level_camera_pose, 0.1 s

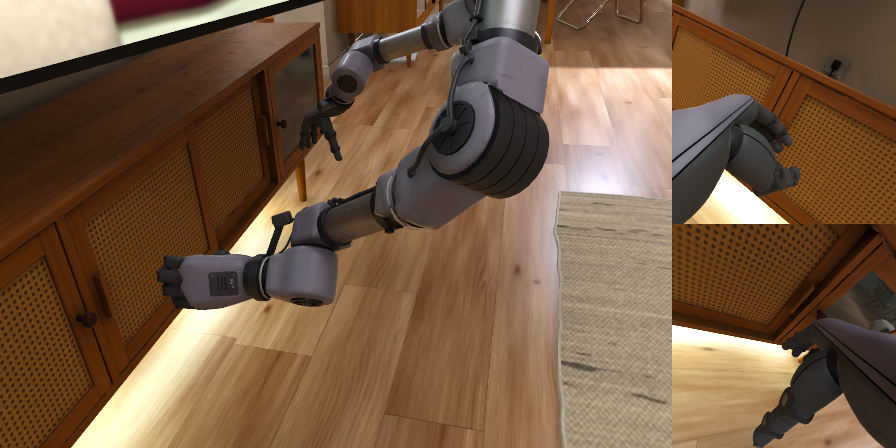R -72 542 1289, 0 100 0, -69 0 73, 96, tips 15 -12 123, 26 105 124, 5 106 125, -16 106 122, -40 102 103. L -263 485 742, -57 35 75, 83 24 51, 28, tips 15 -25 124, 22 -68 125, 5 -68 125, -13 -69 122, -33 -70 109. Base. Camera 895, -3 50 86, 100 7 0
R482636572500600500431500573096t500500500i500500500m500500500r500500500l500500500 L434621436443535575583524551028t500500500i500500500m500500500r500500500l500500500 B500500500

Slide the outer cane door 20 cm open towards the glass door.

L430623433429527565570518569028i500499500
